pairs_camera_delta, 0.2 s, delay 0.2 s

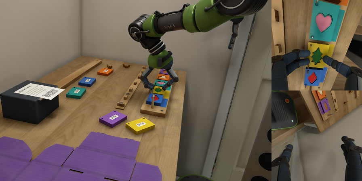R 366 -243 1081, -41 71 57, -70 -65 31, 126, tips 0 -75 146, 12 74 147, -12 74 147. L 84 -3 911, -3 92 38, 99 9 -13, 29, tips 0 23 129, 12 -23 130, -12 -23 130. Base. Camera 373, 9 -92 -39

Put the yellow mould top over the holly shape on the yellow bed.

R: position x=+0 y=+0 z=+0 index index_x=+0 index_y=+0 index_z=+0 middle middle_x=+0 middle_y=+0 middle_z=+0 | L: position x=+2 y=-21 z=-9 rotation rx=+0.0 ry=+0.0 rz=-0.1 grip=-1 thumb thumb_x=+0 thumb_y=+0 thumb_z=+0 index index_x=+0 index_y=+1 index_z=+0 middle middle_x=+0 middle_y=+1 middle_z=+0 | base forward=+0 left=+0 turn_left=+0.0
